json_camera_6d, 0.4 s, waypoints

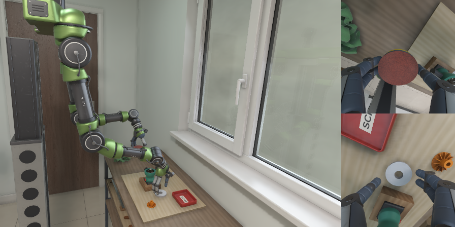R -55 433 1273, -6 97 22, -56 15 -81, 75, tips 0 -46 145, 12 46 147, -12 46 147. L -224 245 1531, -6 97 22, 77 19 -62, 67, tips 0 43 145, 12 -41 147, -12 -41 146. Base. Camera 1526, 6 -97 -22
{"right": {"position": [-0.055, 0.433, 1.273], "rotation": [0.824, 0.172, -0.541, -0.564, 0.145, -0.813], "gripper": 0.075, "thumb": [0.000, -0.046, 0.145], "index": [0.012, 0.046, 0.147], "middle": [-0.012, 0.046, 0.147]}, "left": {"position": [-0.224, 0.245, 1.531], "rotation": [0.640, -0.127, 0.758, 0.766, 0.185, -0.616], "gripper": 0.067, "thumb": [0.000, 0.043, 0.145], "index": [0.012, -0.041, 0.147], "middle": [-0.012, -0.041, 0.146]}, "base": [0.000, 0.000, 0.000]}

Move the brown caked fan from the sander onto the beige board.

{"right": {"position": [-0.057, 0.345, 1.263], "rotation": [0.937, 0.130, -0.325, -0.345, 0.182, -0.921], "gripper": 0.076, "thumb": [0.000, -0.047, 0.145], "index": [0.012, 0.046, 0.147], "middle": [-0.012, 0.046, 0.147]}, "left": {"position": [-0.224, 0.245, 1.531], "rotation": [0.640, -0.128, 0.758, 0.766, 0.186, -0.616], "gripper": 0.052, "thumb": [0.000, 0.025, 0.142], "index": [0.012, -0.028, 0.145], "middle": [-0.012, -0.028, 0.145]}, "base": [0.000, 0.000, 0.000]}
